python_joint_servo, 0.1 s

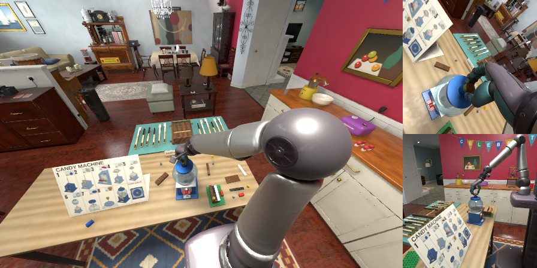R joints 23 12 40 122 6 13 -21, 464 146 284, 0 0 -100, 87 49 0, 20, tips 10 29 123, 24 63 124, 6 66 125, -10 43 56, -22 42 51. Torso joints 755. Base. Camera 23 138 853, 74 -15 -66, -20 -98 0
arm.servo_j([0.397, 0.208, 0.695, 2.123, 0.110, 0.235, -0.361])
arm.gripper.move(0.020)
arm.move_thumb(0.010, 0.029, 0.123)
arm.move_index(0.024, 0.063, 0.124)
arm.move_middle(0.006, 0.066, 0.125)
arm.move_ring(-0.010, 0.043, 0.056)
arm.move_little(-0.022, 0.042, 0.051)
torso.move(0.755)
base.move(0.000, 0.000, 0.000)

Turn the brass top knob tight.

arm.servo_j([0.280, 0.183, 0.589, 2.131, -0.043, 0.222, -0.113])
arm.gripper.move(0.005)
arm.move_thumb(0.021, 0.060, 0.110)
arm.move_index(0.022, 0.051, 0.120)
arm.move_middle(0.005, 0.051, 0.119)
arm.move_ring(-0.010, 0.044, 0.056)
arm.move_little(-0.021, 0.041, 0.052)
